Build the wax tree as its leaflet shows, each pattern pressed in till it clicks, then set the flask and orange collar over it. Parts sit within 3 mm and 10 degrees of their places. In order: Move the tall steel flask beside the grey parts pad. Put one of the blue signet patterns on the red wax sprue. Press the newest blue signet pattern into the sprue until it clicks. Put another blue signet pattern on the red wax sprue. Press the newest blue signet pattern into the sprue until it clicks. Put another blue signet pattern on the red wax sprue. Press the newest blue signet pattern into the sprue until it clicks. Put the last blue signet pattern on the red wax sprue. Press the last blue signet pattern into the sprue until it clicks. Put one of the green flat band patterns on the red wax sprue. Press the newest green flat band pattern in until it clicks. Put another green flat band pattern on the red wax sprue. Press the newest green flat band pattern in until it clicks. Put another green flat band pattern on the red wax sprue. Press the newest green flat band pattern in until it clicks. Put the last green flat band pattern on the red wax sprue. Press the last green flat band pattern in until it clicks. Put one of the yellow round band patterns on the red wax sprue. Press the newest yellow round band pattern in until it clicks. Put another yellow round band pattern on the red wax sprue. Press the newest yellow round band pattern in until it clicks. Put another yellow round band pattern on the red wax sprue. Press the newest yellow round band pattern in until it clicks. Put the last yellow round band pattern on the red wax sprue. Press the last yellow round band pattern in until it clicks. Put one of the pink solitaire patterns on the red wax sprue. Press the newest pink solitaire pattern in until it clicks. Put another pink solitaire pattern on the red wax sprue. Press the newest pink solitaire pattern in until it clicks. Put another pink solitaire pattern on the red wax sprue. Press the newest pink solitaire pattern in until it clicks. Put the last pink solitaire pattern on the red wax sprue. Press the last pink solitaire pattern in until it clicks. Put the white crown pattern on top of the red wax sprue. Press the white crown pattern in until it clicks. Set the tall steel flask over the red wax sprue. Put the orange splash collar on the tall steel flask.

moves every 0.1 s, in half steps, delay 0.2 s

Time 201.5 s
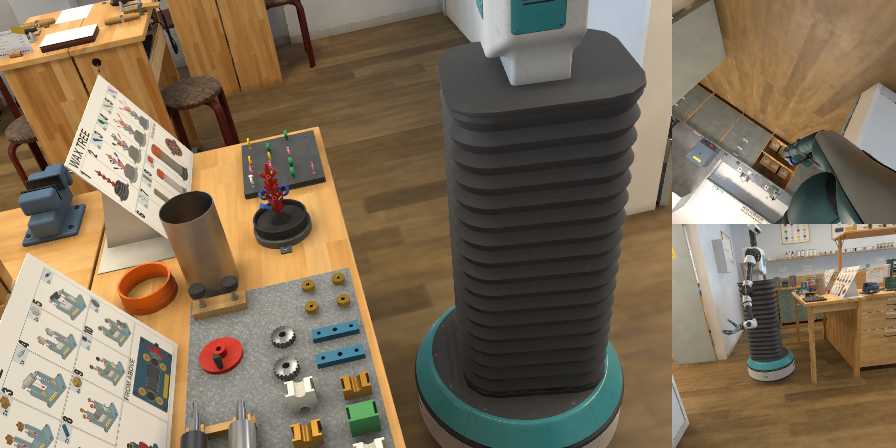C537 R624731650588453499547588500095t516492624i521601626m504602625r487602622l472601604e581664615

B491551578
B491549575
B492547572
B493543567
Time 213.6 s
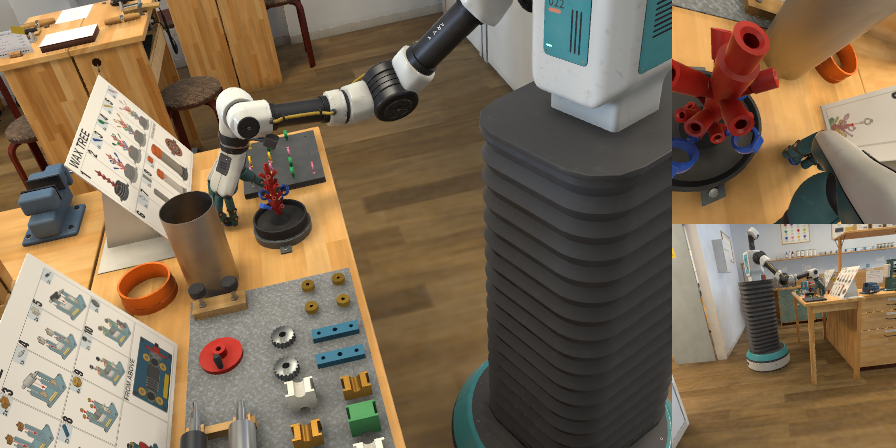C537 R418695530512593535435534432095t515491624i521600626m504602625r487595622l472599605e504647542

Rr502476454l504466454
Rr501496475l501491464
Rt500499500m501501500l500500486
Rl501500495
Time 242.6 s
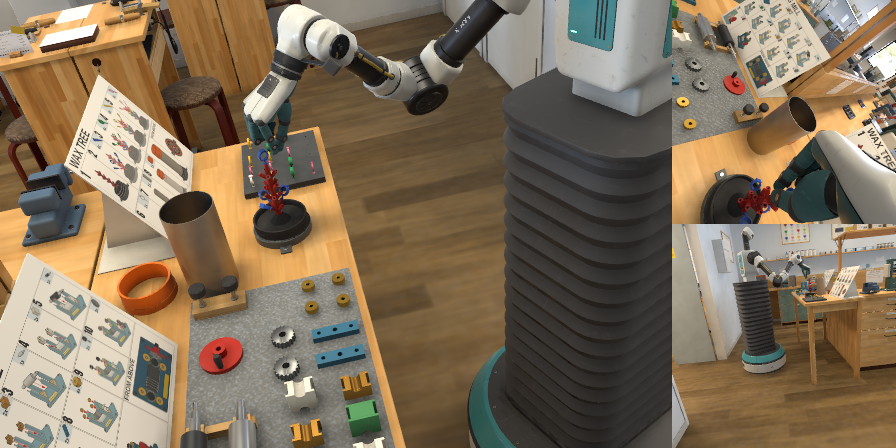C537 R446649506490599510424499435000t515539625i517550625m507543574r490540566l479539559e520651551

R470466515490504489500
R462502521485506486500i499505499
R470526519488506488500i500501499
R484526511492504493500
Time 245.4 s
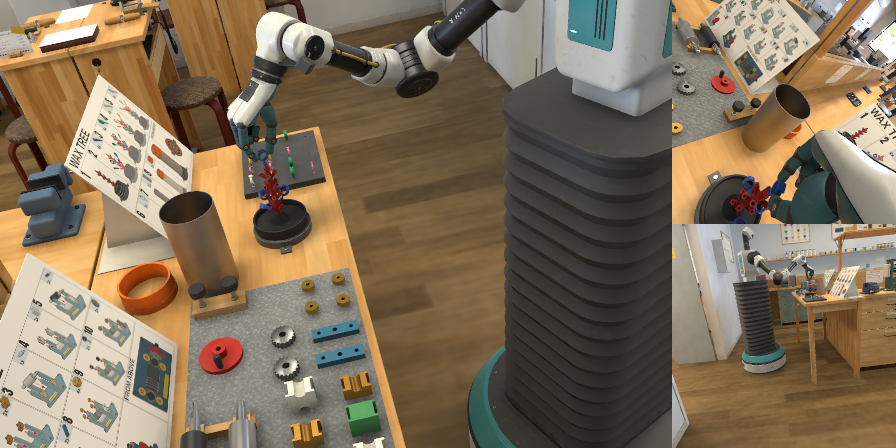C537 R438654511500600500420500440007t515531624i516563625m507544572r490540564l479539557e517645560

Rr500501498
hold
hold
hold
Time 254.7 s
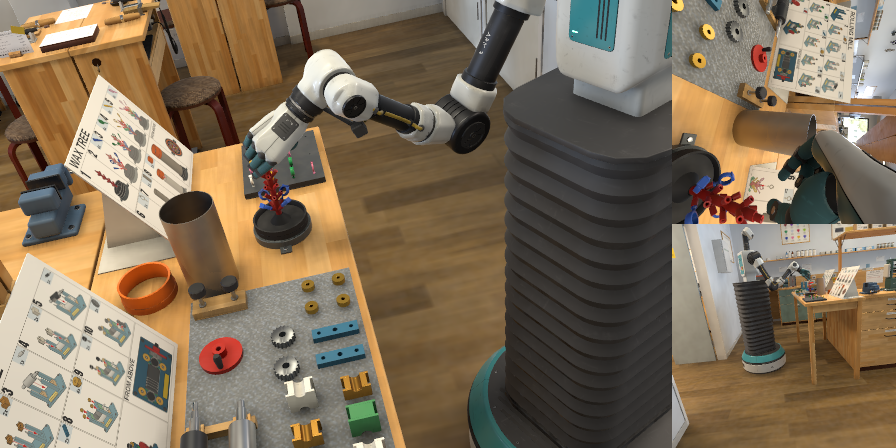C537 R435654504444573540453512412012t515527624i515566626m506543574r490541566l479539559e529660532

R460506581512454468500
R465520589509452466500
R469532598502450466500
R474542608493452470500
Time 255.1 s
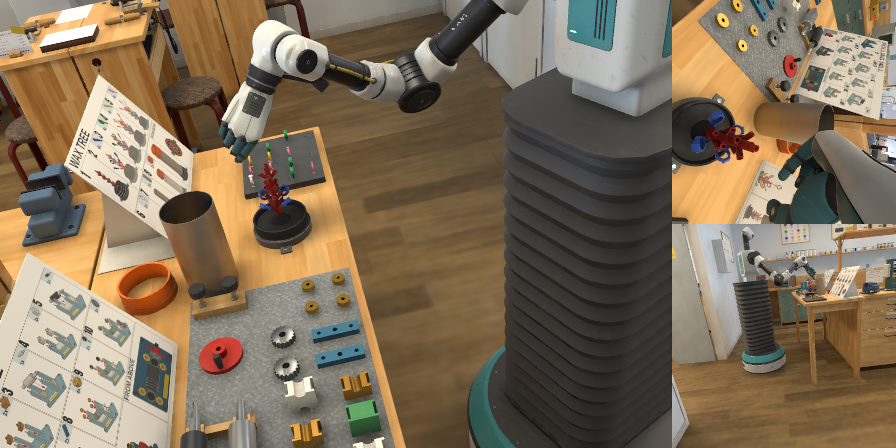C537 R426655518449580532483527405013t515527624i515566626m506543574r490541566l478539559e517649550

R481548612483460478500
R489552615476470490500
R499554614470478503500
R506554614469488516500
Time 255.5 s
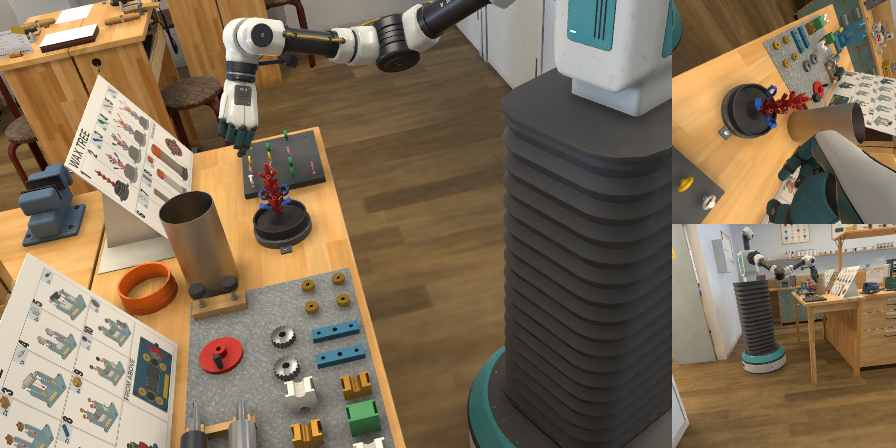C537 R421665540458590512518522404013t515527624i515566626m506543574r490541566l478539559e510633567

R512550608472498527500
R517544596475504534500
R519538589480508537500
R520532580485510537500
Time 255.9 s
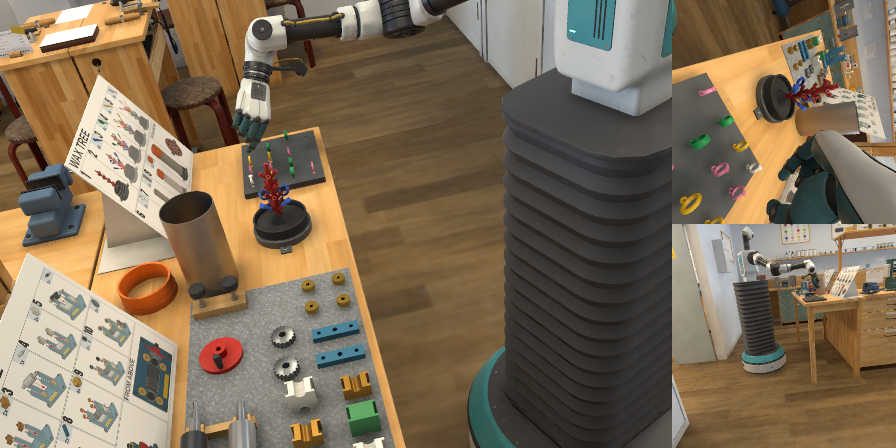C537 R421676563446584492523505403013t515527624i515566626m506543574r490541566l478539559e516624584

R519526572490510532500
R522520565494506525500
R521516550498504515500
R516514531
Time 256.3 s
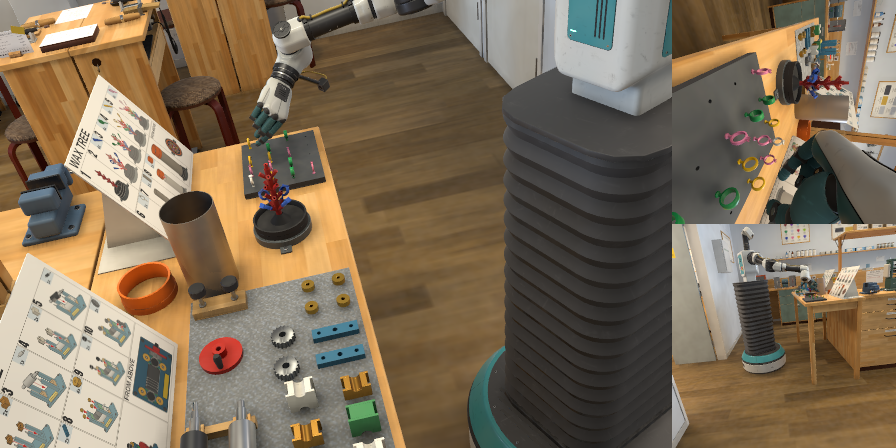C537 R424683580427568489515500401013t515527624i515566626m506543574r490541566l478539559e524615596

R511510513
hold
hold
hold
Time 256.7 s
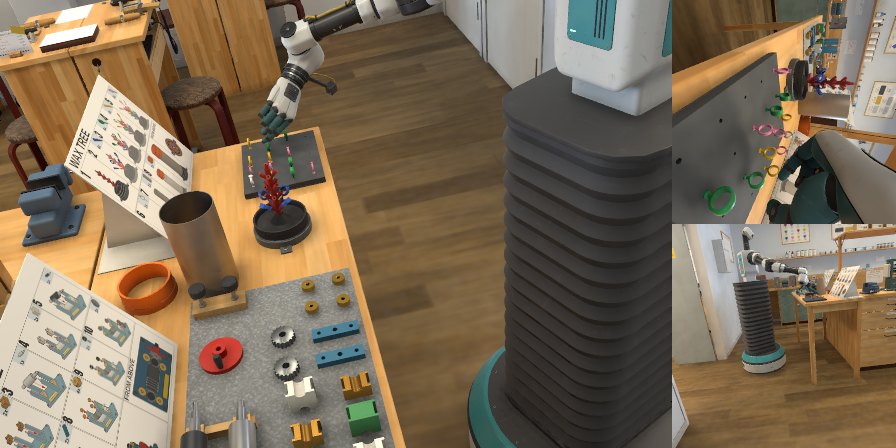C537 R426686586424564489514500401013t515527624i515566626m506543574r490541566l478539559e525616596

hold
hold
R505494496
R506492494
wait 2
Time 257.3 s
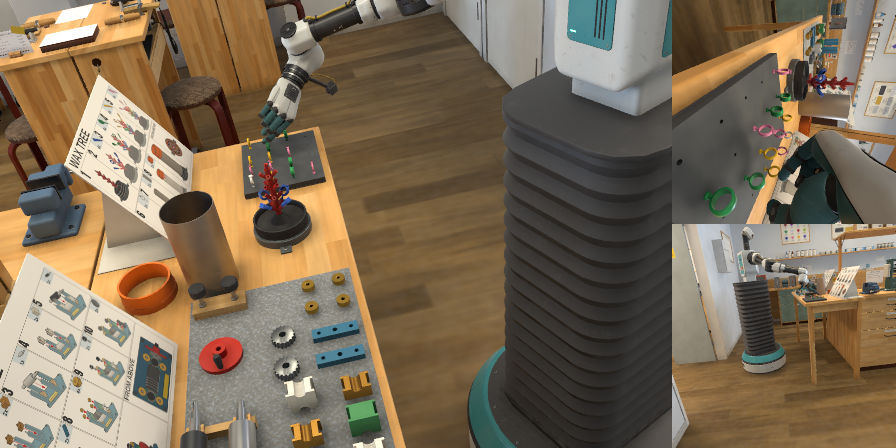C537 R426686586424564489514500401013t515527624i515566626m506543574r490541566l478539559e525616596

hold
R504510498
R505522499497500501500
R505528499
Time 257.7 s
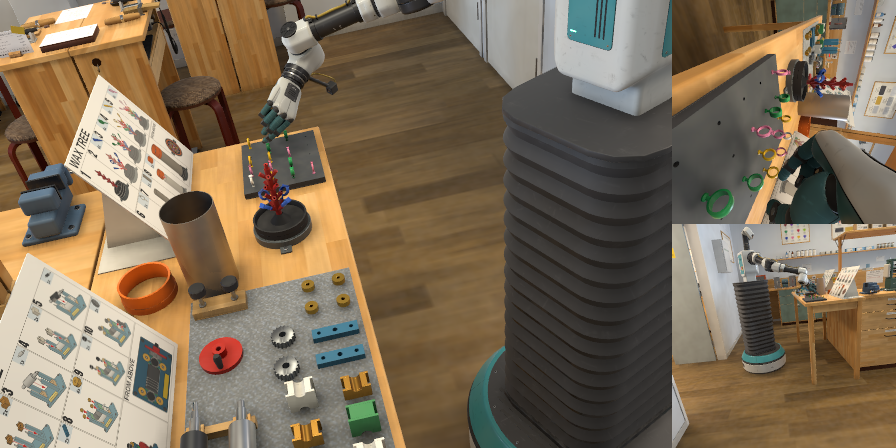C537 R426685586424564489514500401013t515527624i515566626m506543574r490541566l478539559e526615597

R504522498t500501500i500498500
R503516495t500502500i500499500
R503508495t500505500i500494500
Rt500505500i500494500
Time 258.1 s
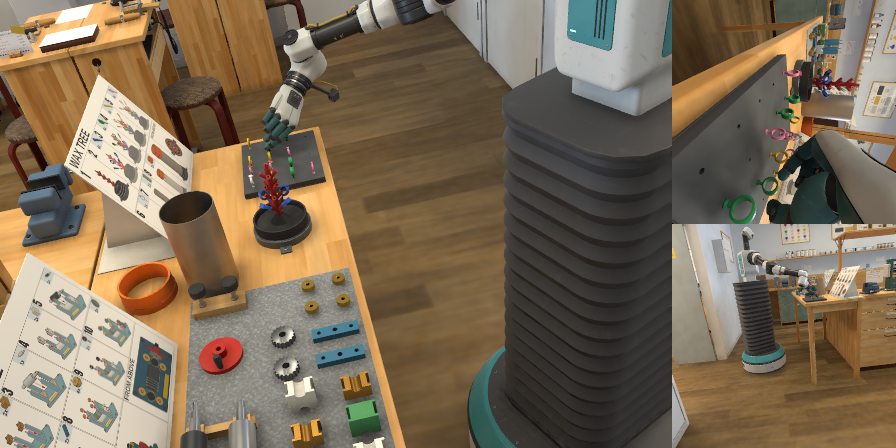C537 R427691586424564488515499401012t515527624i515566626m506543574r490541566l478539559e525621593

R504496498t500505500i500493500
Rt500503499i500496499
Rt501504499i501495498m500500498r500500498l501500499
Rm500500497r500500497l501500497
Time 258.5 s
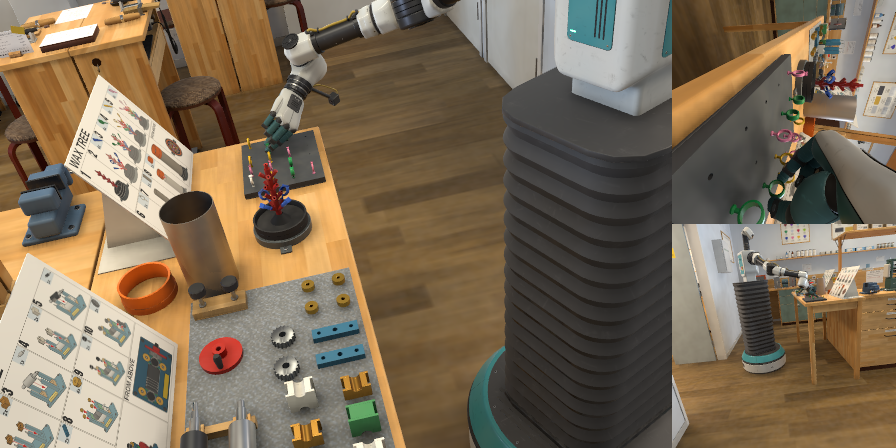C537 R427693585424564488515499401007t515530625i515562627m506543574r490541566l478539559e524622592

Rm500500497
R504494498t501505499m500500497r500500497l500500498
R504490498
R503480499
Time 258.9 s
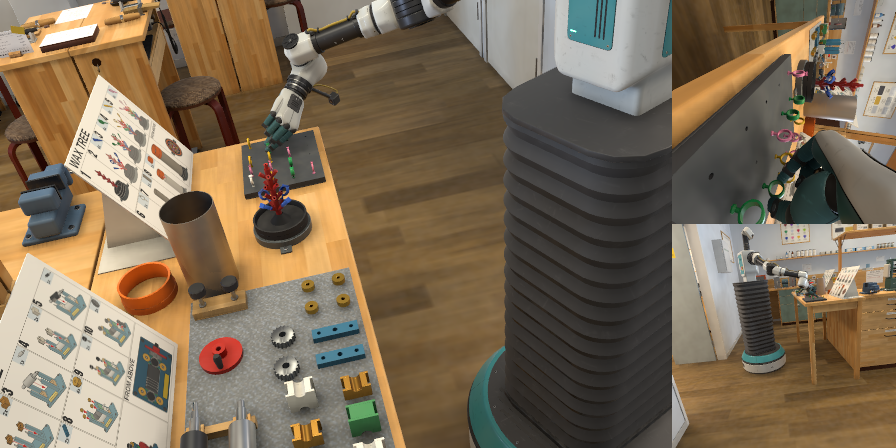C537 R427693586424564488515499401007t515530625i516561626m506544571r490540563l479539557e524622592

R504470498m500500498r499501498l500501499
R505454496
R504440489499498497500i500497499
R502430462494492487500
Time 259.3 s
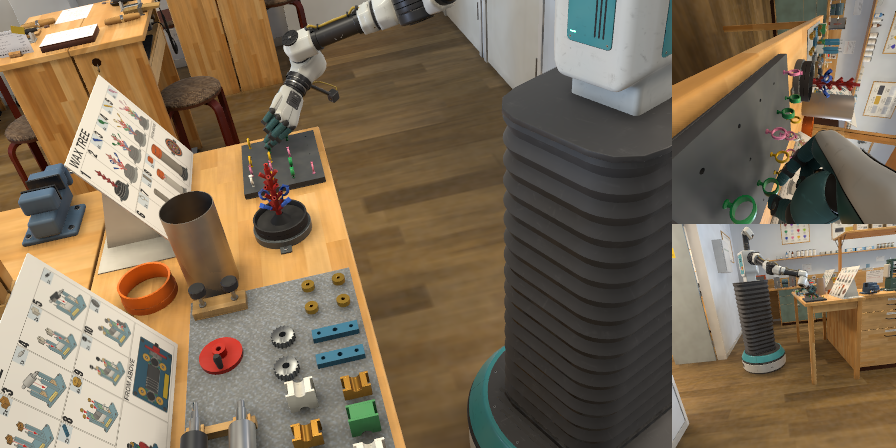C537 R427689586424564488514499401001t516534624i516557625m506544569r490541561l479540555e525618596

R500432434488488477500t499502501i500499501m500500506r500499506l500499505
R500456446491492480500t499503501
Rt499503500i500499501
R505494496t500505500i501496500r500500501
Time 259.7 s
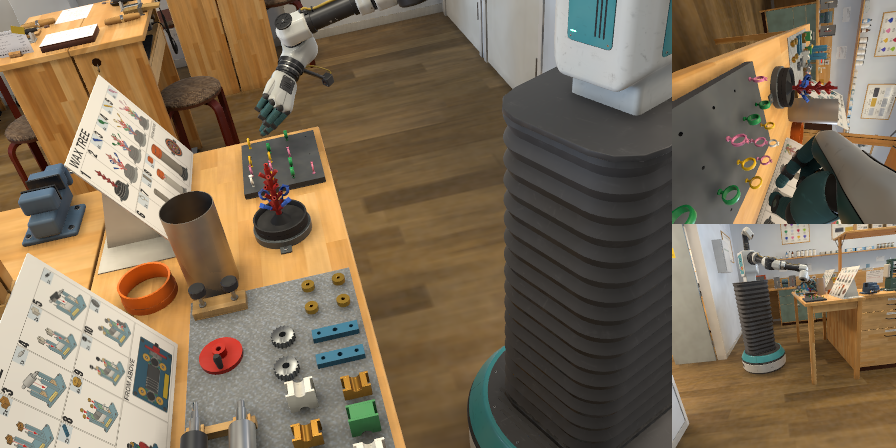C537 R427678579430570482519494402000t516535624i516556624m507543570r490541562l478540556e524611597

Rt500505500i501495500
Rt500505500
R504496498t500504499i500496499m500500499r500500499l501500499
Rt500506498i500494498m500500497r500500497l501500498
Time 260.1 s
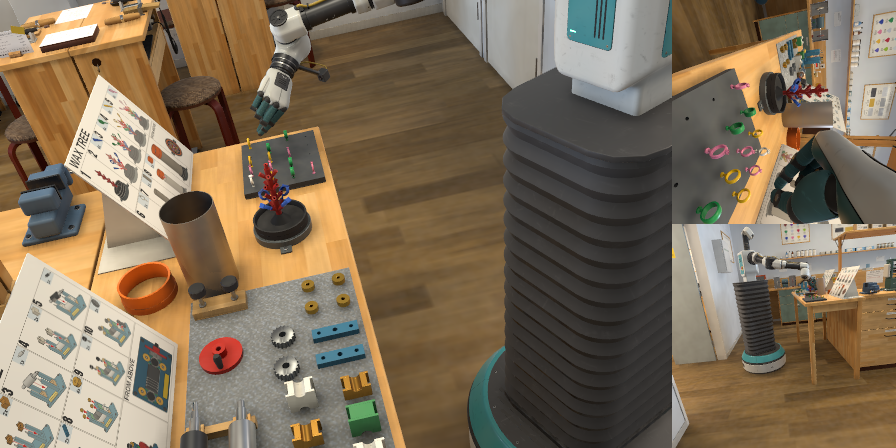C537 R427676576433572480519491402000t515540625i517553626m507544574r490540566l478539560e524611597

Ri501494498l501500497
R504498500t501505498
R504506509504502498500t501499500i500501500l501500500
R503514523509504496500t500491500i498510500m500500502r500500502l500500502
R502524539513506494500t500487500i498516500m500500503
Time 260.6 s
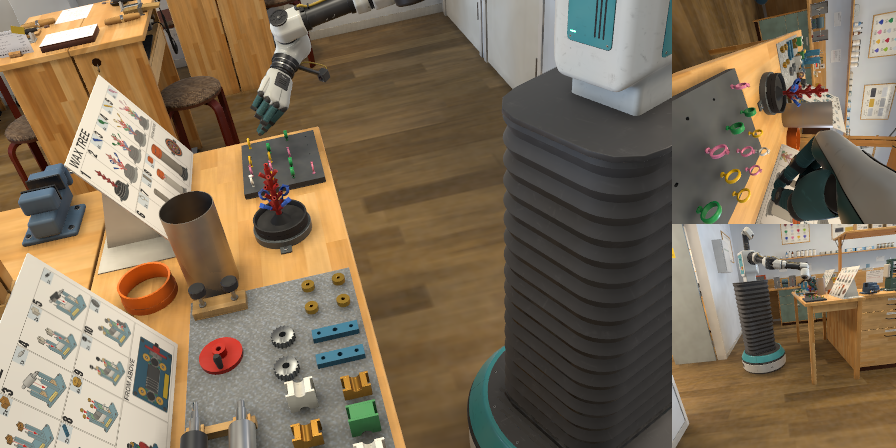C537 R427677577433572480519492402000t515541624i517552626m507544571r490540563l479539557e524611597

R502530543514508492500i499512500r500500502
R504530528510506495500t500493500
R504524509
hold
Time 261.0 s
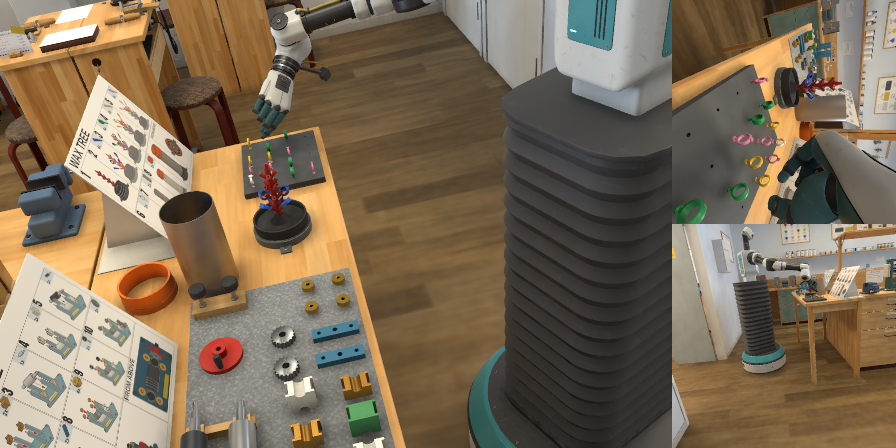C537 R426683585436576490515499401011t515529625i515566626m507544574r490540566l479539559e523616594

hold
R504496498
hold
hold
